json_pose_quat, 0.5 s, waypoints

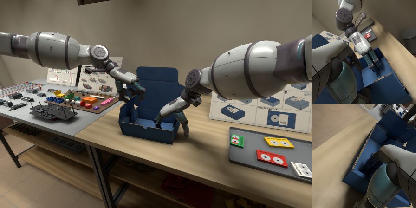R 635 -100 877, 1 -8 -100, -7 99 -8, 100, tips 22 -2 153, 30 118 154, 5 119 154. L 648 95 993, 3 -20 -98, -8 98 -20, 32, tips 23 -22 138, 24 -95 139, 9 -55 93. Base. Camera 116 -264 1279, 82 38 -43, 40 -92 -4
{"right": {"position": [0.635, -0.100, 0.877], "rotation": [0.005, -0.036, 0.999, -0.040], "gripper": 0.100, "thumb": [0.022, -0.002, 0.153], "index": [0.030, 0.118, 0.154], "middle": [0.005, 0.119, 0.154]}, "left": {"position": [0.648, 0.095, 0.993], "rotation": [0.009, -0.043, 0.994, -0.101], "gripper": 0.032, "thumb": [0.023, -0.022, 0.138], "index": [0.024, -0.095, 0.139], "middle": [0.009, -0.055, 0.093]}, "base": [0.000, 0.000, 0.000]}

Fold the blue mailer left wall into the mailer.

{"right": {"position": [0.635, -0.106, 0.863], "rotation": [-0.004, -0.033, 0.998, -0.062], "gripper": 0.098, "index": [0.030, 0.118, 0.155], "middle": [0.005, 0.113, 0.156]}, "left": {"position": [0.650, 0.094, 0.991], "rotation": [0.008, -0.043, 0.994, -0.101], "gripper": 0.073, "thumb": [0.022, 0.008, 0.153], "index": [0.021, -0.127, 0.154]}}
